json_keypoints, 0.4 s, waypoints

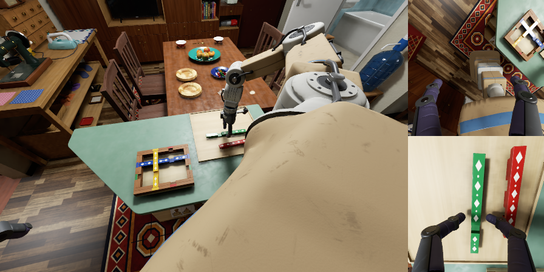R 246 -532 42, 0 -1 -100, -70 71 0, 39, tips 0 -28 146, 0 27 147. L 274 134 397, 0 0 -100, 0 -100 0, 126, tips 0 75 146, 0 -74 147. Base. Head -55 52. Camera 60 -64 626, 35 -51 -79, -82 -57 0
{"right": {"points": [246.4, -531.8, 162.1, 266.8, -553.4, 42.1, 225.6, -511.5, 42.0], "thumb": [0.0, -28.4, 145.7], "index": [0.0, 27.0, 146.6]}, "left": {"points": [274.5, 133.5, 516.8, 274.3, 60.6, 396.6, 274.2, 206.7, 396.9], "thumb": [0.0, 74.6, 146.0], "index": [0.0, -74.0, 146.6]}, "base": [0.0, 0.0, 0.000], "head": [-0.960, 0.903]}

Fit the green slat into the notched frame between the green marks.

{"right": {"points": [246.5, -531.8, 148.1, 262.9, -548.6, 28.3, 230.8, -516.1, 28.0], "thumb": [0.0, -22.0, 145.6], "index": [0.0, 19.2, 146.6]}, "left": {"points": [274.5, 133.7, 516.7, 274.4, 60.8, 396.6, 274.3, 206.9, 396.8]}, "base": [0.1, -0.1, 0.000], "head": [-0.957, 0.903]}
